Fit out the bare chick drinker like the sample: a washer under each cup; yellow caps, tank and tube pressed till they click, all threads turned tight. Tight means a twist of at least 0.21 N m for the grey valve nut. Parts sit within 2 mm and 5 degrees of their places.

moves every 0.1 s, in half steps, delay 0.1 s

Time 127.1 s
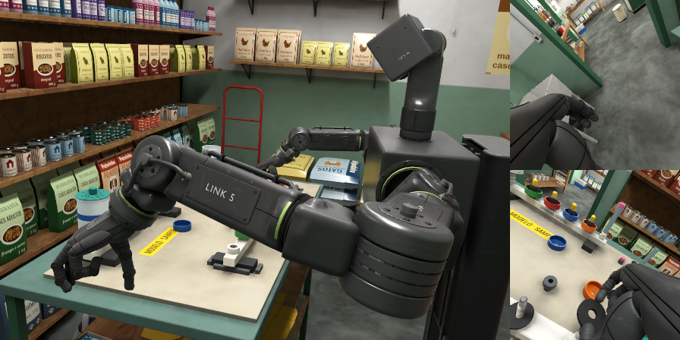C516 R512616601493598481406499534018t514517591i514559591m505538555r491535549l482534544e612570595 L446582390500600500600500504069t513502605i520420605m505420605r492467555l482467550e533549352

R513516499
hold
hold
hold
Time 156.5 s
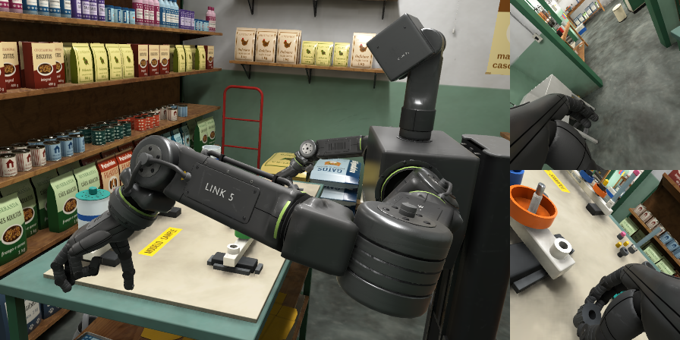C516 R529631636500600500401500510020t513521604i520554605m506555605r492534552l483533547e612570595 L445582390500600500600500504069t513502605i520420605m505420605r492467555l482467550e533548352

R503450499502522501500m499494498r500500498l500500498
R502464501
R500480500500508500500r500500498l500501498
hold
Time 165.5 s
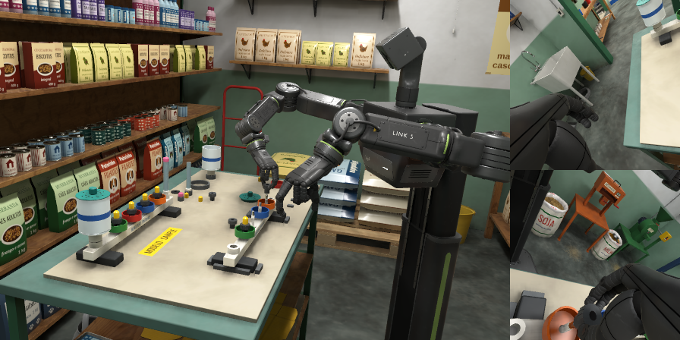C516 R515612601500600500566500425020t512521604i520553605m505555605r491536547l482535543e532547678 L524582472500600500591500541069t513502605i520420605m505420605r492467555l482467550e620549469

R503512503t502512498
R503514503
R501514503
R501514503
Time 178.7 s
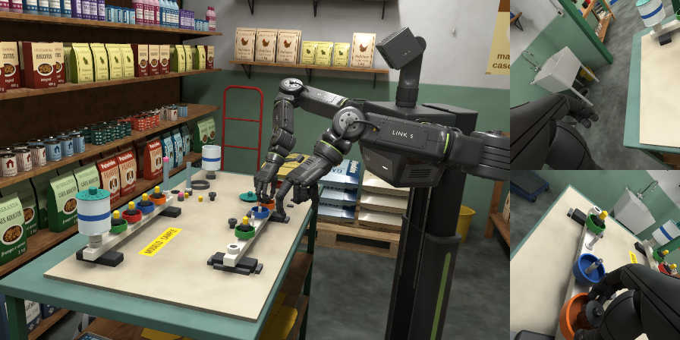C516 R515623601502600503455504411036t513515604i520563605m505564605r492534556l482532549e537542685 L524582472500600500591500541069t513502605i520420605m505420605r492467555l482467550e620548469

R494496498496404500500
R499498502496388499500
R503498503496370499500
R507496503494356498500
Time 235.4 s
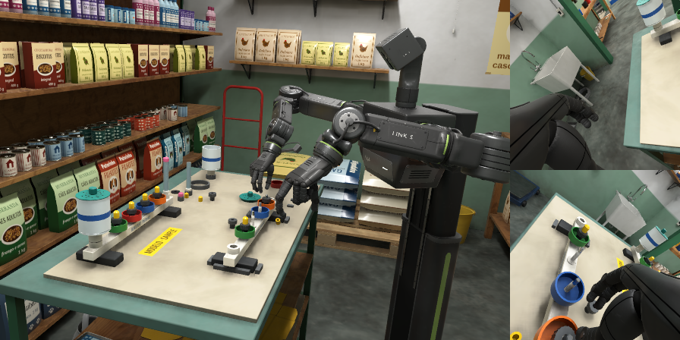C516 R510613596500600500437500422030t512518604i520560605m505561605r491534554l482533549e536551687 L524582472500600500591500541069t513502605i520420605m505420605r492467555l482467550e620549469

R500516506r500500501l500500501
R498518506
R498518506
hold
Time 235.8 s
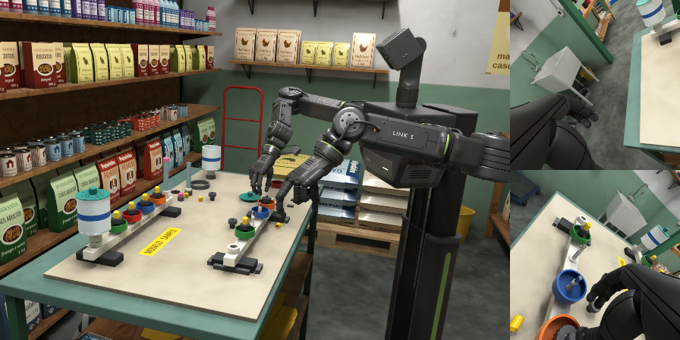C516 R510616596500600500437500422030t512518604i520560605m506561605r491534555l482533550e536553687 L524582472500600500591500541069t513502605i520420605m505420605r492467555l482467550e620549469

R500508504
hold
R501500503
hold
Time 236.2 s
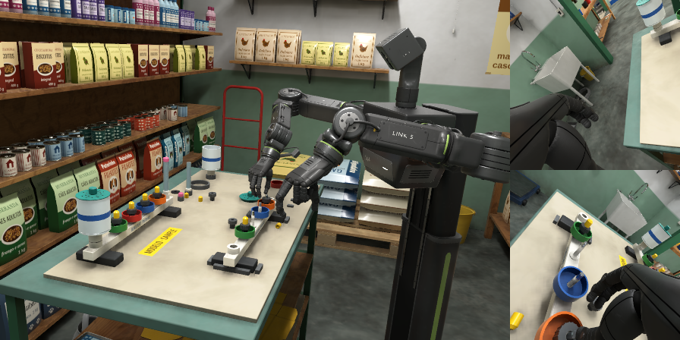C516 R510617597500600500437500422030t512518604i520560605m506561605r491534555l482533550e536553687 L524582472500600500591500541069t513502605i520420605m505420605r492467555l482467550e620549469

hold
R502506501
R502512501
R500518500
R500524500497500501500t501500501
hold
Rt502501501
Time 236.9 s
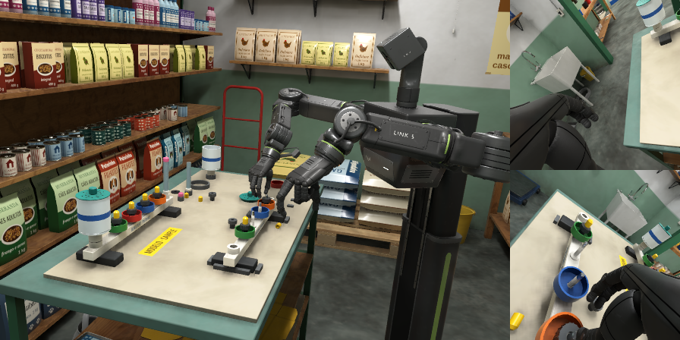C516 R510617596500600500437500422031t511517604i520560605m506561605r491534555l482533550e536553686 L525582472499600500591500541069t513502605i520420605m505420605r492467555l482467550e620549469

hold
Rt503502501
hold
Rt504502501
hold
R500526500
R501526498t505503501
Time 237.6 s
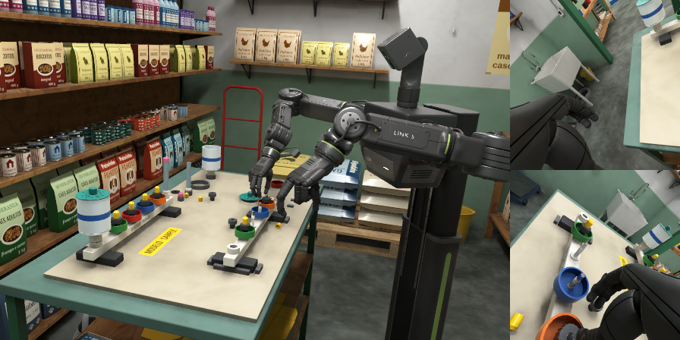C516 R510617596500600500437500422031t511517604i520560605m506561605r491534555l482533550e536553686 L524582472499600500591500541069t513502605i520420605m505420605r492467555l482467550e619549469

R501528496497502503500
hold
Rt507505501
hold
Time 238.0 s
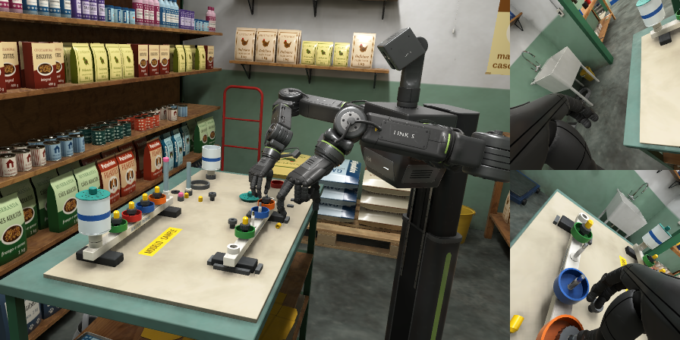C516 R510617595500600500437500422032t509516605i520560605m506561605r491534555l482533550e535553685 L525582472499600500591500541069t513502605i520420605m505420605r492467555l482467550e619549469

Rt509506500
Rt510506500
Rt510507500
Rt511507500
R499530502495500502500t511508500
R497534501493500502500t512508500e502518507
R498534499
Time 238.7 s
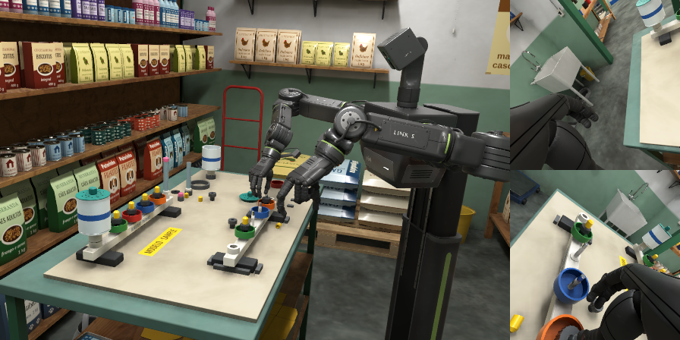C516 R510617596500600500437500422032t510516605i520560605m506561605r491534555l482533550e535553686 L525582472499600500591500541069t513502605i520420605m505420605r492467555l482467550e619549469

R499534497t513509500
R501534496t513509499
Rt513510499
R503534499t514510499
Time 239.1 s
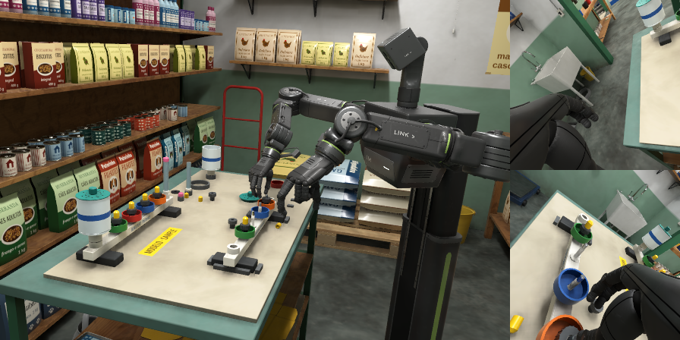C516 R510617596500600500437500422032t510516604i520560605m506561605r491534555l482533550e535553685 L525582472499600500591500541069t513502605i520420605m505420605r492467555l482467550e619549469

R504534501t515511499
R501534503t515511499
Rt515511499
Rt516511499
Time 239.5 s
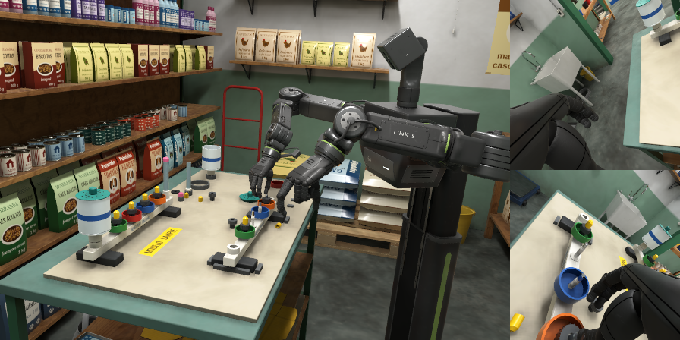C516 R510617596500600500437500422030t511518604i520560605m506561605r491534555l482533550e536553686 L525582472499600500591500541069t513502605i520420605m505420605r492467555l482467550e619549469

R500532496
hold
Rt516510499
hold
Rt517511499
hold
Rt517512499
R501534496
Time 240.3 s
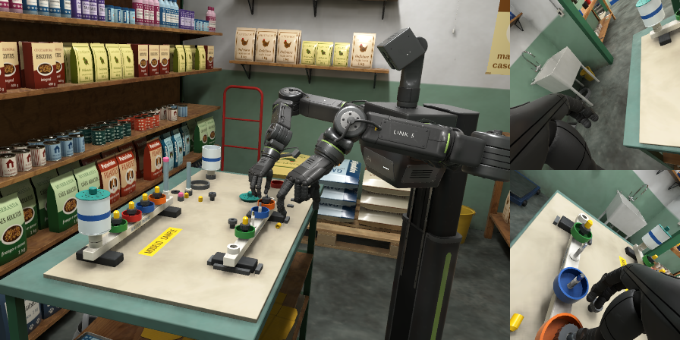C516 R510617596500600499438499422031t512517605i520560605m506561605r491534555l482533550e536553686 L525582472499600500591500541069t513502605i520420605m505420605r492467555l482467550e619549469

Rt517512498
R501536496495502502500
Rt518513498
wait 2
R500536496t518513497
R498536495495504502500
R498534493
R501534492
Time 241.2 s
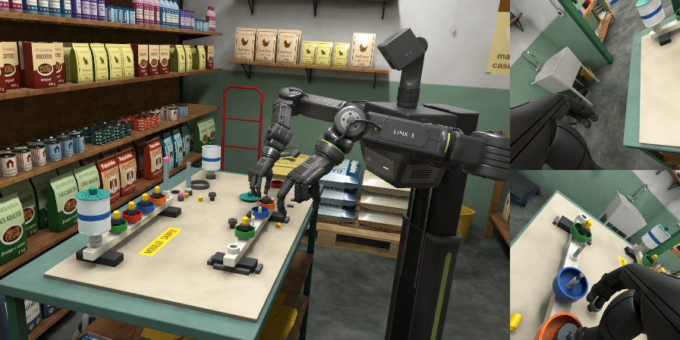C516 R509617596500600499437499422030t513518605i520560605m506561605r491534555l482533550e536553686 L525582473499600500591501541069t513502605i520420605m505420605r492467555l482467550e619549469

R503534493
R502520494t502503500
Rt488492502
R510496508t486490502
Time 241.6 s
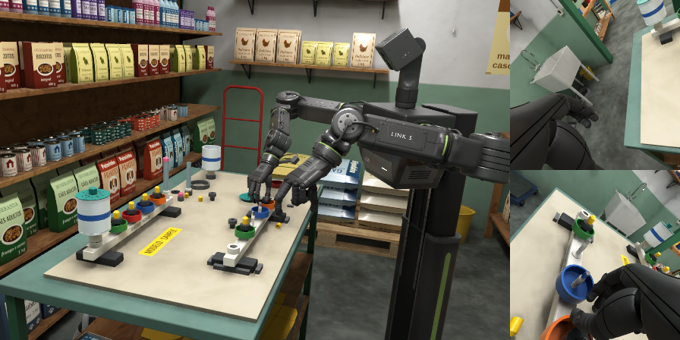C516 R509622595499600498436498423022t524526604i520560605m506561605r491534555l482533550e535556686 L523582471500600500591500542069t513502605i520420605m505420605r492467555l482467550e620549469

R505498508t492491501
R498500510t490489501
R496500509t488487501
R497500507t486486501
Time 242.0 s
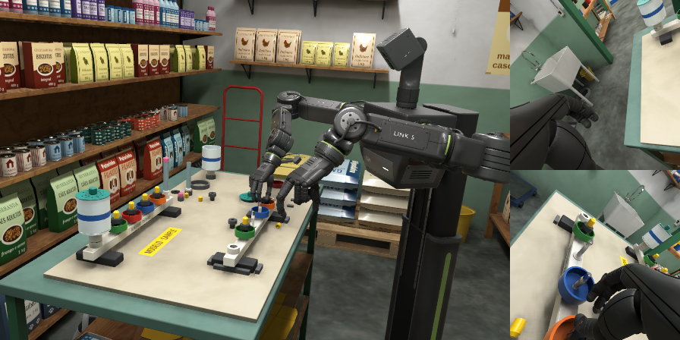C516 R510621594499600497436497423022t521526603i520560605m506561605r491534555l482533550e536556686 L524582471500600501591500542069t513502605i520420605m505420605r492467555l482467550e620549469

Rt484485501
Rt482484501
Rt481483501
Rt479482500
Rt478481499
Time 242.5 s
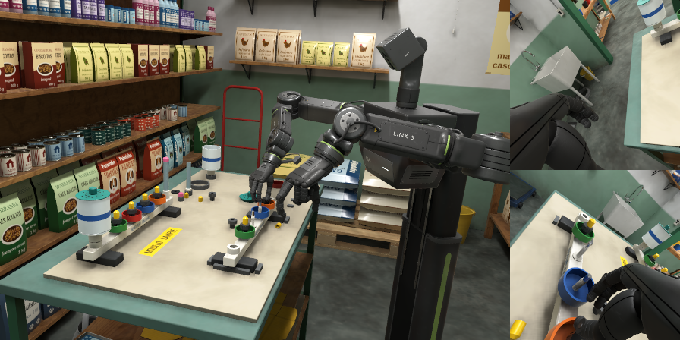C516 R510621594499600496436497423023t520525603i520560605m506561605r491534555l482533550e535556686 L524582471500600500591500542069t513502605i520420605m505420605r492467555l482467550e620549469

Rt477480499
R498500510t476478498i499501500m500501500
R501500503t476477498
R503490499t476477497
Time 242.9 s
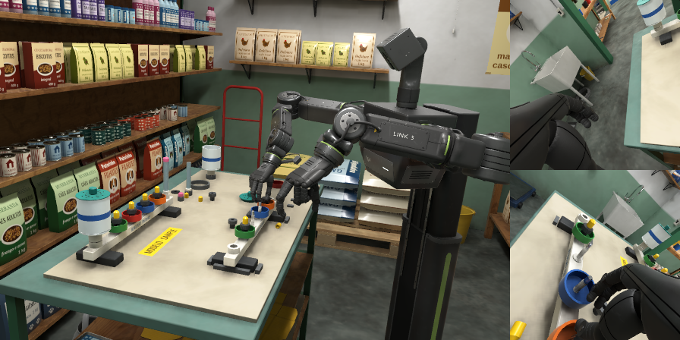C516 R510621593499600496436496423026t516523604i520561605m506561605r491534555l482533550e535557686 L524582471500600501591500542069t513502605i520420605m505420605r492467555l482467550e620549469

R501474503t476477496
R500456506t478477495
R501446509
R502442507t496486499
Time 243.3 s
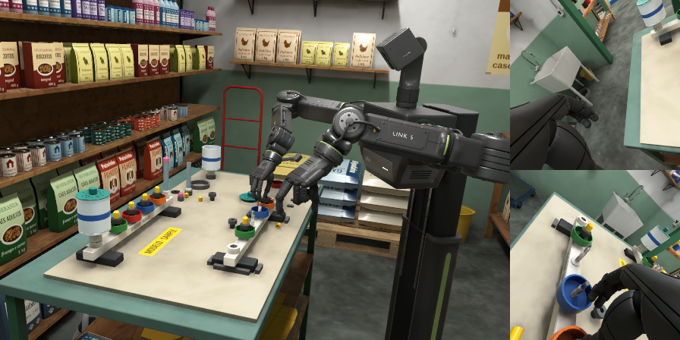C516 R510617593499600497436497423041t496507602i519561605m506562605r491534555l482533550e535554686 L524582472500600500591500541069t513502605i520420605m505420605r492467555l482467550e620549469

R503444503t514509504e505464498
R500454504t518516504
R498464510t514514502
R497476514t507508500
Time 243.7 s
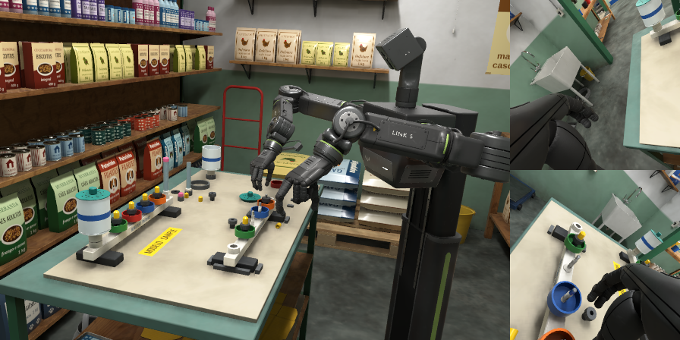C516 R510609594499600497436497423037t508512605i519561605m506562605r491534555l482533550e537549687 L524582472500600500591500541069t513502605i520420605m505420605r492467555l482467550e620549469

hold
hold
hold
hold
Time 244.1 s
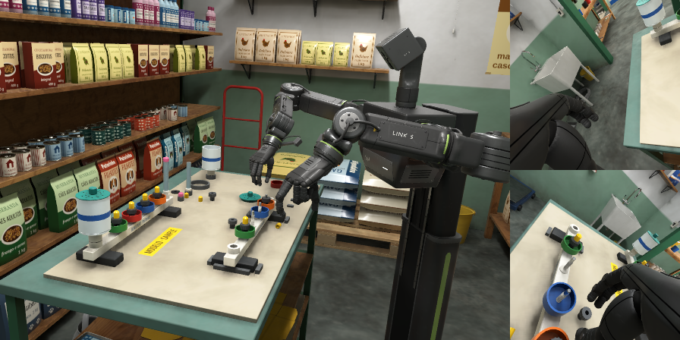C516 R510607595499600497436497423032t512517605i519561605m506562605r491534555l482533550e537548688 L524582472500600500591500541069t513502605i520420605m505420605r492467555l482467550e620549469

B499500500
B491504499
B479510499
B470514498
